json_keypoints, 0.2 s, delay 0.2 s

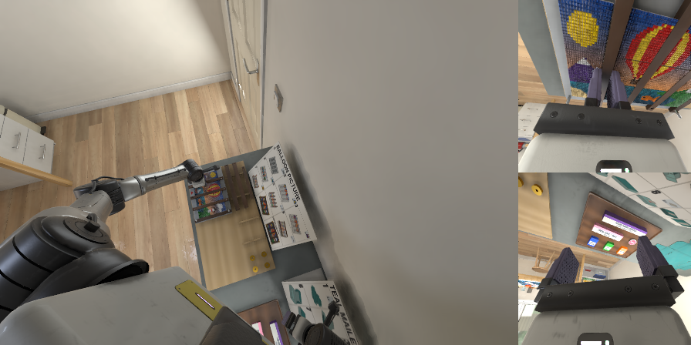R 74 -210 1077, -20 7 -98, -7 -100 -6, 94. L 298 446 863, 0 0 -100, -64 -77 0, 13. Base. Camera 207 31 1795, 30 20 -93, 56 -83 0
{"right": {"points": [99.0, -219.1, 1194.4, 78.3, -153.7, 1080.6, 70.6, -267.2, 1073.9]}, "left": {"points": [298.2, 445.8, 983.0, 287.8, 433.0, 863.0, 308.7, 458.4, 863.0]}, "base": [0.0, 0.0, 0.000]}

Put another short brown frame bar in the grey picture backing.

{"left": {"points": [298.2, 445.9, 982.9, 284.3, 428.7, 862.9, 312.3, 462.6, 862.9]}, "base": [-0.1, -0.1, 0.000]}
